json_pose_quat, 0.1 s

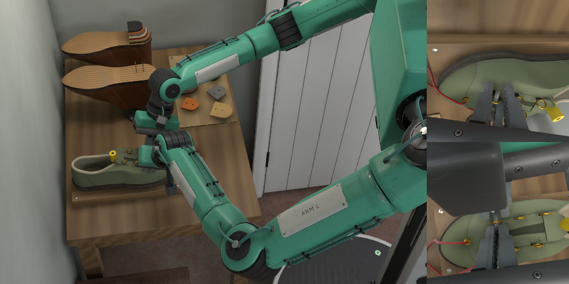R 660 -84 109, 21 46 -86, 92 22 34, 4. L 653 -49 106, 39 -31 -87, 92 21 34, 15. Base. Camera 414 937 1450, 5 -63 -78, -100 -8 0
{"right": {"position": [0.660, -0.084, 0.109], "rotation": [0.051, -0.571, -0.778, -0.256], "gripper": 0.004}, "left": {"position": [0.653, -0.049, 0.106], "rotation": [0.258, 0.630, 0.732, 0.010], "gripper": 0.015}, "base": [0.000, 0.000, 0.000]}

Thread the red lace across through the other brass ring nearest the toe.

{"right": {"gripper": 0.000}, "left": {"rotation": [0.258, 0.630, 0.732, 0.009], "gripper": 0.000}}
